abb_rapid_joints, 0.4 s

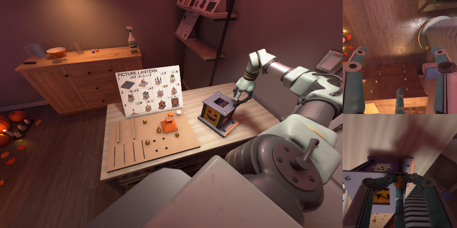R joints 104 99 -104 78 -126 108 -29, 262 -710 176, 0 1 -100, -89 46 0, 19, tips 0 -18 146, 16 8 146, -16 8 146. L joints 52 95 -39 116 -125 124 -110, 308 501 278, 0 0 -100, 0 -100 0, 142, tips 0 82 147, 71 -41 147, -71 -41 147. Torso joints 409. Base. Head -40 46. Camera 85 -54 646, 53 -45 -72, -65 -76 0
T_ROB_R: MoveAbsJ [103.8,99.5,-103.9,77.8,-126.4,108.5,-28.6], vmax, fine, tool0;
T_ROB_R: g_MoveTo 19.2;
T_ROB_R: Set_thumb [0.0,-17.8,145.7];
T_ROB_R: Set_index [15.5,7.9,145.7];
T_ROB_R: Set_middle [-15.5,8.4,146.0];
T_ROB_L: MoveAbsJ [51.5,95.3,-38.8,116.1,-124.7,124.4,-110.4], vmax, fine, tool0;
T_ROB_L: g_MoveTo 142.1;
T_ROB_L: Set_thumb [0.0,82.0,146.6];
T_ROB_L: Set_index [71.1,-41.0,146.5];
T_ROB_L: Set_middle [-71.1,-41.0,146.5];
Set_torso [409.3];
Set_base [0.0,0.0,0.0];
Set_head [-40.2,45.8];

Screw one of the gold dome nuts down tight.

T_ROB_R: MoveAbsJ [110.6,100.1,-108.5,78.3,-129.3,110.7,33.7], vmax, fine, tool0;
T_ROB_R: g_MoveTo 4.3;
T_ROB_R: Set_thumb [0.0,-6.8,140.7];
T_ROB_R: Set_index [0.6,2.8,138.6];
T_ROB_R: Set_middle [-0.6,-0.6,137.1];
T_ROB_L: MoveAbsJ [51.5,95.4,-39.0,116.1,-124.6,124.1,-110.3], vmax, fine, tool0;
Set_base [0.0,0.2,0.0];
